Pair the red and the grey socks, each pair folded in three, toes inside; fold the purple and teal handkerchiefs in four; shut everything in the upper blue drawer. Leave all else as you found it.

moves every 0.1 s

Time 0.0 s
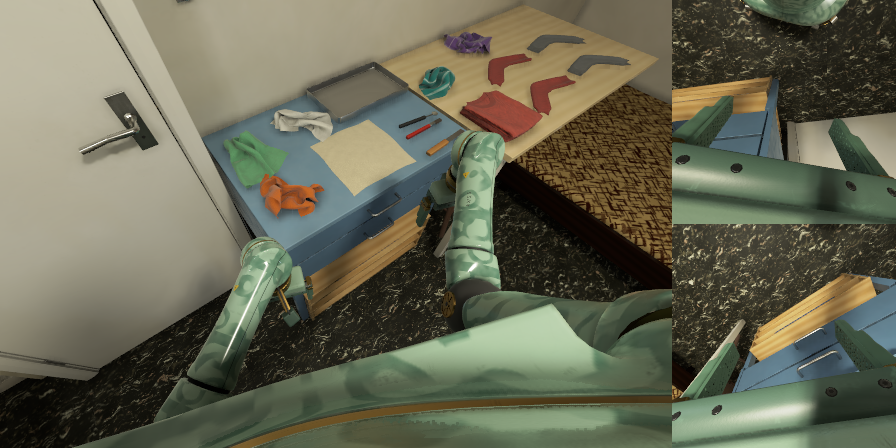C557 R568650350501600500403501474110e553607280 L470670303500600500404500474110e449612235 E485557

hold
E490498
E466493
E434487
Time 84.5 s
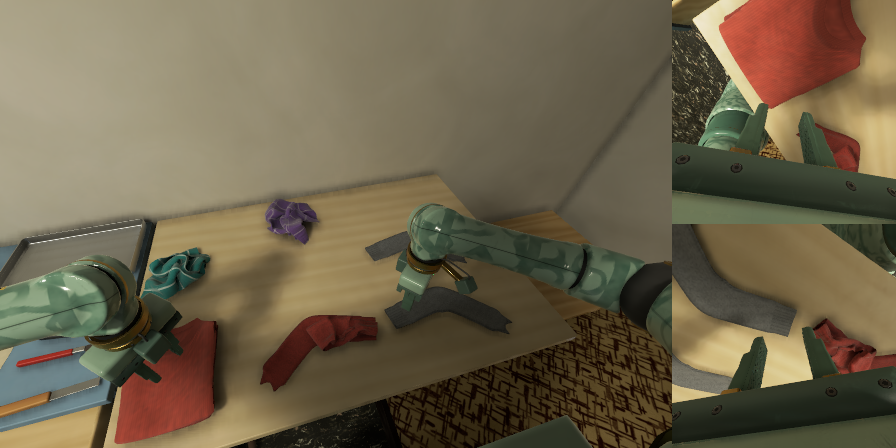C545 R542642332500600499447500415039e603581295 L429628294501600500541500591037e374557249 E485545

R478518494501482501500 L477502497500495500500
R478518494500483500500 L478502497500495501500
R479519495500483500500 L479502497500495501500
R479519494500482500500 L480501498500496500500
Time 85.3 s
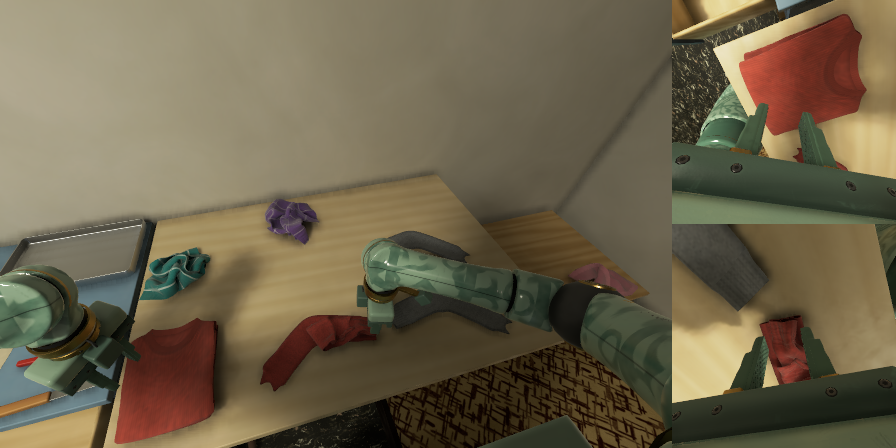C545 R523659328500600500498500400039e587593296 L412630292500600500528500596037e369555237 E485545

hold
R500500500
hold
hold
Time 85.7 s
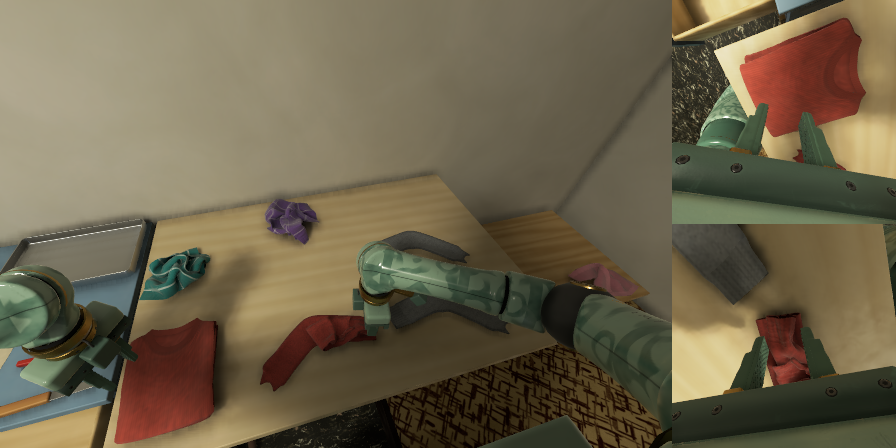C545 R522660327500600499501499400039e586593296 L411630292500600500528500596037e369555237 E485545

hold
R499506500
R498513500
R497516500
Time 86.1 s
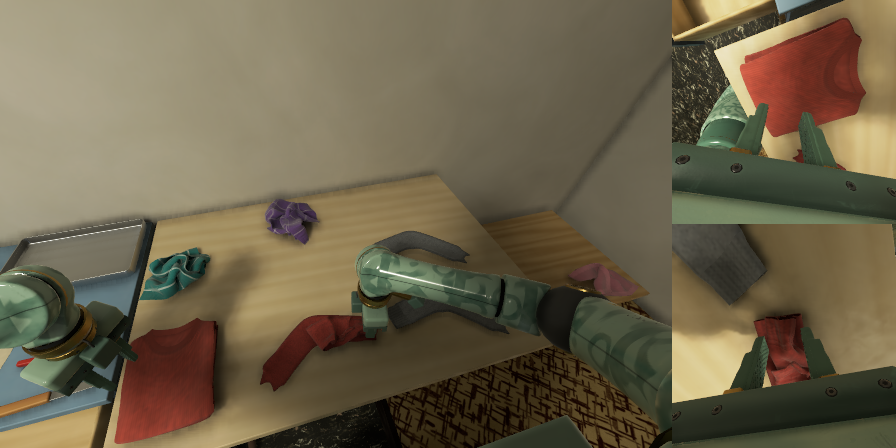C545 R521664328500600499501499400039e584594296 L411630292500600500528500596037e369555237 E485545

R497515501
R498513500
R500511500
hold
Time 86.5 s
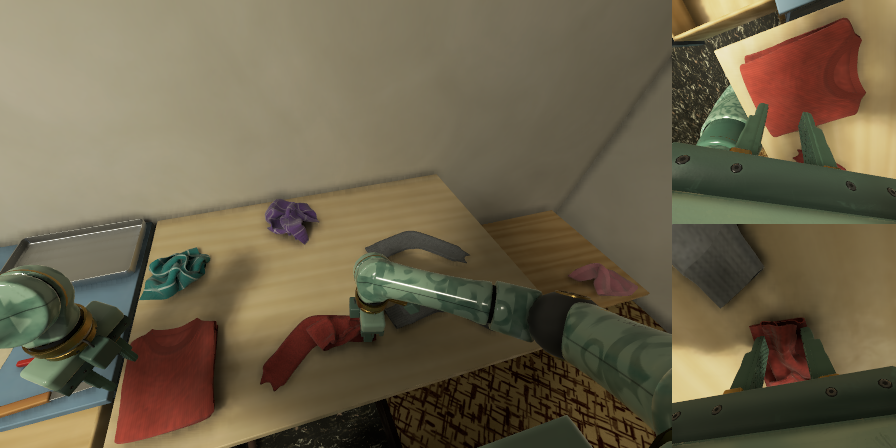C545 R520669328500600499501499400038e582596295 L411630292500600500528500596037e369555237 E485545

R500502500
R500502500500500500495
R501502499
R501502499500500500500
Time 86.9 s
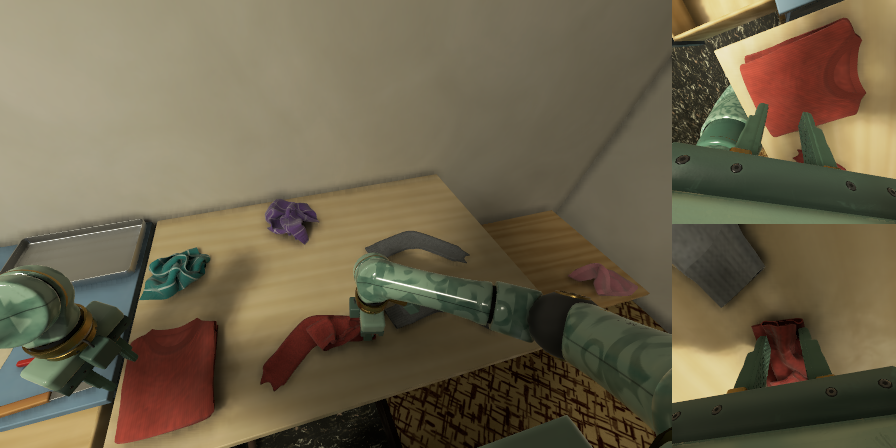C545 R520669328500600500501500400034e582596295 L411630292500600500528500596037e369555237 E485545

hold
hold
R501502499499500500494
hold
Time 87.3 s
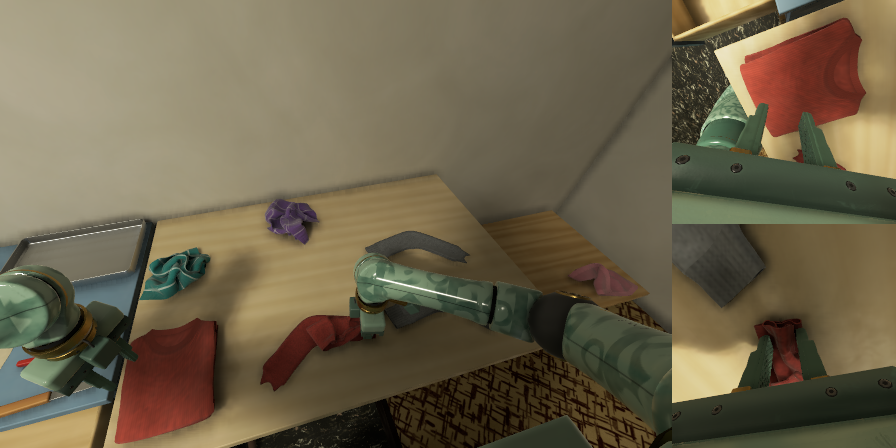C545 R520669328500600500501500400028e582596295 L411630292500600500528500596037e369555237 E485545

hold
R501502498500500500494
hold
hold
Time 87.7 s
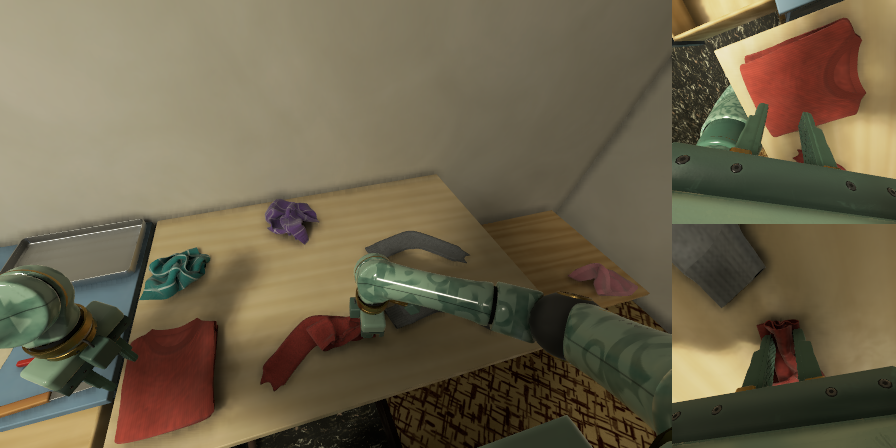C545 R520669328500600501502501400022e582596295 L411630292500600500528500596037e369555237 E485545

R500502498499500500494
hold
hold
R501502499499500500494
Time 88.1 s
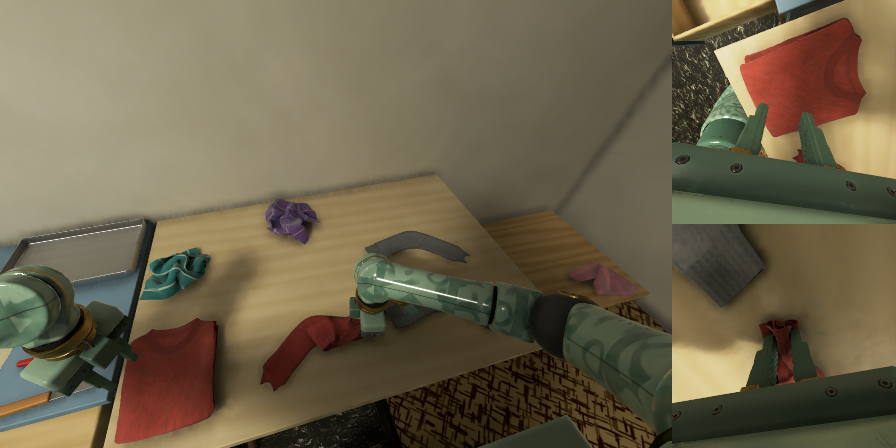C545 R520669328500600500501500400011e582596295 L411630292500600500528500596037e369555237 E485545

hold
hold
R501502499500500500496
hold
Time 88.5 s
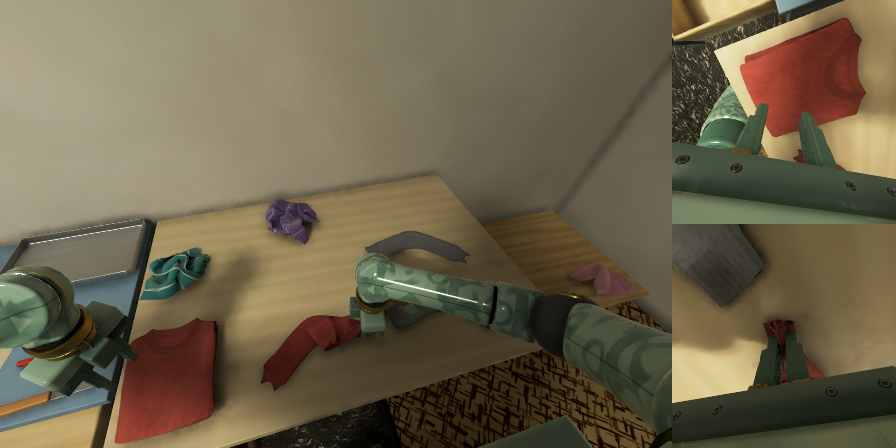C545 R520669328499600500501500400007e582596295 L411630292500600500528500596037e369555237 E485545

hold
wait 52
R496491499
R491480499
R489474501
